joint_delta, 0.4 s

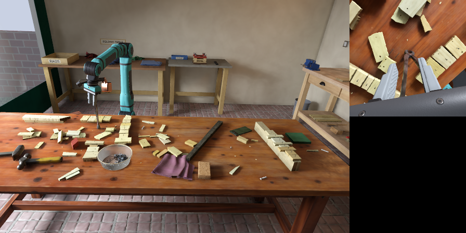R joints 11 -11 108 -7 79 -154, 545 -117 982, 3 -13 -99, -58 -81 9, 36. Base. Camera 1882 379 1543, -90 3 -44, 2 100 4

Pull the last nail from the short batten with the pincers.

R474503500466527811500 B500500500
